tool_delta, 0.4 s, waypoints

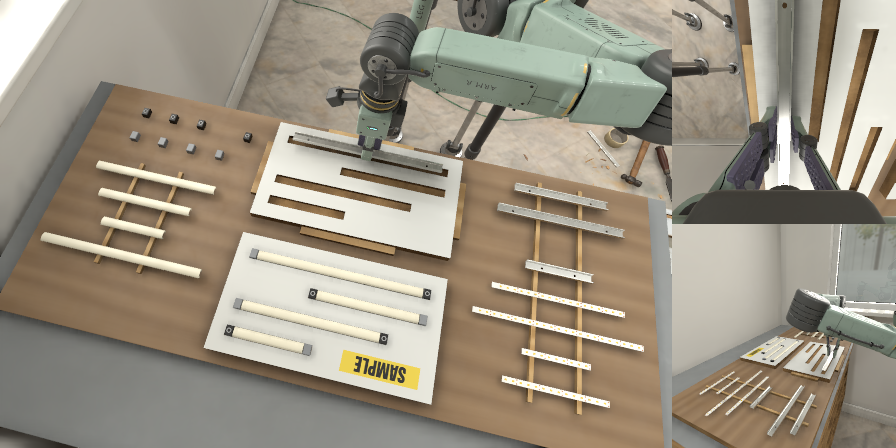R 83 671 430, -1 100 0, -23 0 -97, 16. Base. Camera 737, 3 93 37, 100 -3 0

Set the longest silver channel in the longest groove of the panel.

R501500507500502500494 B500500500
